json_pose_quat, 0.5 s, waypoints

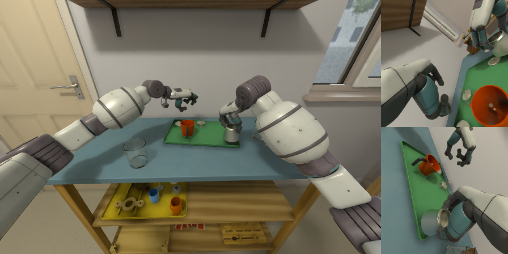R 869 -34 993, 30 -29 -91, 69 72 0, 54, tips 22 20 153, 33 96 155, 9 94 154. L 975 223 1040, 55 -14 -83, -54 69 -48, 16, tips 24 -33 133, 26 -83 135, 9 -54 93. Camera 254 24 1303, 85 22 -47, 25 -97 0
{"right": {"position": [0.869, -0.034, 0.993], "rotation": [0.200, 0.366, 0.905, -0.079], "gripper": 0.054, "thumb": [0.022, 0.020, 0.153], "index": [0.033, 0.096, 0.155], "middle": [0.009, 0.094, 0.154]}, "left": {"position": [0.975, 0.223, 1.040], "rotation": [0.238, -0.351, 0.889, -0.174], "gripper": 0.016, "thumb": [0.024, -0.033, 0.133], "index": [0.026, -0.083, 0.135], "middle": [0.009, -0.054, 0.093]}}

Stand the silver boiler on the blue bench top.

{"right": {"position": [0.847, -0.152, 0.988], "rotation": [0.198, 0.308, 0.928, -0.068], "gripper": 0.039, "thumb": [0.023, 0.037, 0.151], "index": [0.032, 0.086, 0.153], "middle": [0.009, 0.085, 0.152]}, "left": {"position": [1.035, 0.171, 0.985], "rotation": [0.235, -0.156, 0.959, -0.016], "gripper": 0.015, "thumb": [0.024, -0.032, 0.133], "index": [0.026, -0.084, 0.135], "middle": [0.009, -0.055, 0.093]}}
